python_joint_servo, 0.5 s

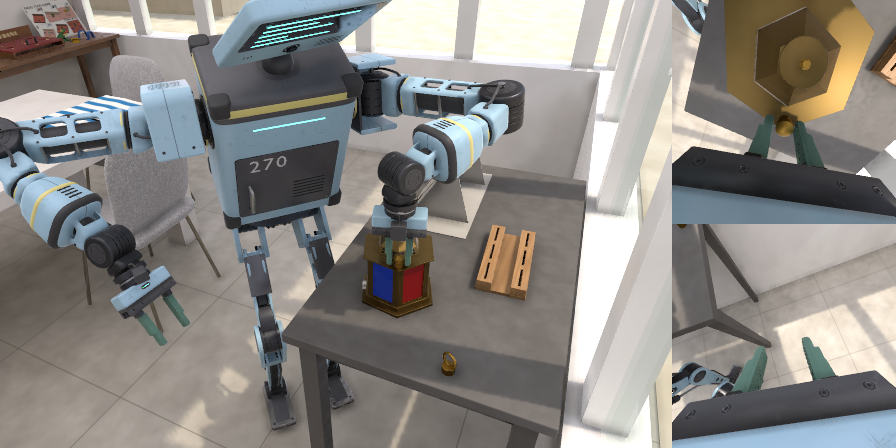R joints 32 97 -41 133 -121 26 18, 381 -346 100, 47 35 -81, 59 -81 0, 50. L joints 120 38 -103 117 -90 80 -132, 427 144 161, 0 0 -100, 52 86 1, 29. Torso joints 428. Base. Camera 1166 -259 806, -79 28 -55, 36 93 -4
right.servo_j([0.558, 1.699, -0.722, 2.325, -2.107, 0.448, 0.312])
right.gripper.move(0.050)
left.servo_j([2.103, 0.663, -1.797, 2.045, -1.573, 1.394, -2.312])
left.gripper.move(0.029)
torso.move(0.428)
base.move(0.000, 0.000, 0.000)

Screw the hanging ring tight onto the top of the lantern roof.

right.servo_j([0.563, 1.708, -0.720, 2.330, -2.103, 0.445, 0.315])
left.servo_j([2.117, 0.665, -1.800, 2.050, -1.565, 1.392, -1.184])
torso.move(0.426)
